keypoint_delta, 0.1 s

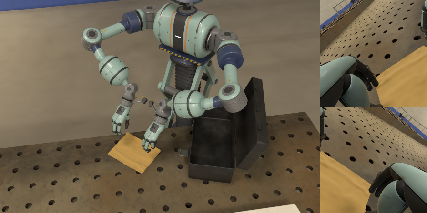R -228 1123 965, -4 100 -2, -57 -4 -82, 36, tips 15 21 124, 24 73 125, 7 72 125, -10 40 66. L -85 1126 868, -3 100 -1, 56 3 83, 36, tips 15 -21 124, 24 -72 125, 6 -73 125, -10 -40 66. Camera 1212, -3 71 71, 100 4 0

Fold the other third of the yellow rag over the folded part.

R478486476510496507516503513t500500500i500500500m500500500r500500500 L478485477515497514511505505t500500500i500500500m500500500r500500499
